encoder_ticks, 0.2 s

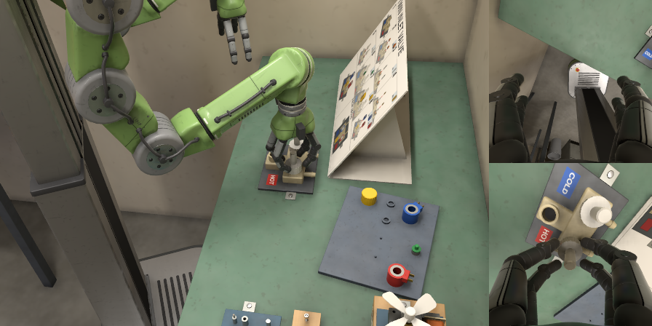R joints -11 -15 24 99 127 139 132, 395 -137 64, 0 0 -100, 100 9 0, 28, tips 18 -22 146, 18 22 146, -18 22 147, -18 -22 146. L joints 2 -52 80 88 113 156 -159, 349 206 190, 0 0 -100, 0 -100 0, 126, tips 18 74 147, 18 -74 147, -18 -74 147, -18 74 147. Torso joints 840. Base. Camera 136 -987 908, 12 72 -69, 96 -25 -9
1925,1878,2322,3178,3488,3634,3552,28,18,-22,146,18,22,146,-18,22,147,-18,-22,146,2068,1455,2960,3047,3330,3826,239,126,18,74,147,18,-74,147,-18,-74,147,-18,74,147,840,0,0,2048

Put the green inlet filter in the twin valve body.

1947,1857,2410,3162,3403,3743,3423,28,18,-22,146,18,22,146,-18,22,147,-18,-22,146,2067,1455,2960,3047,3330,3826,239,126,18,74,147,18,-74,147,-18,-74,147,-18,74,147,840,0,0,2048
